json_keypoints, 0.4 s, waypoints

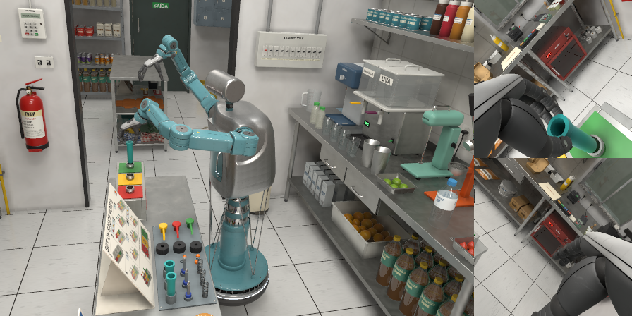R 403 -409 487, 0 0 -100, 100 0 0, 96, tips 15 -12 123, 21 106 124, 4 106 125. L 564 -104 253, 0 -2 -100, -96 28 -1, 28, tips 15 -25 124, 24 -68 125, 6 -67 125. Base. Camera 731 1739 1039, -34 -84 -42, -94 34 8
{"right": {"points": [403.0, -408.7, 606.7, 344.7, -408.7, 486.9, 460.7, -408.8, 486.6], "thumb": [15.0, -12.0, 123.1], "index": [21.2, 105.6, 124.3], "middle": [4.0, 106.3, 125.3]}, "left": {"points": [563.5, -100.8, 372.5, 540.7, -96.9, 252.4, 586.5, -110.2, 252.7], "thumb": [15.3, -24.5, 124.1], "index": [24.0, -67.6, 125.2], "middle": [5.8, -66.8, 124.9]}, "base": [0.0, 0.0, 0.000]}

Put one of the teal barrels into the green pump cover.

{"right": {"points": [403.3, -408.3, 606.7, 344.9, -408.4, 486.9, 460.9, -408.4, 486.6]}, "left": {"points": [565.7, -98.4, 359.1, 549.9, -99.7, 239.1, 581.9, -107.2, 239.4], "thumb": [16.5, -43.5, 119.1], "index": [22.7, -58.1, 122.8], "middle": [5.7, -58.1, 121.9]}, "base": [-0.1, 0.1, 0.000]}
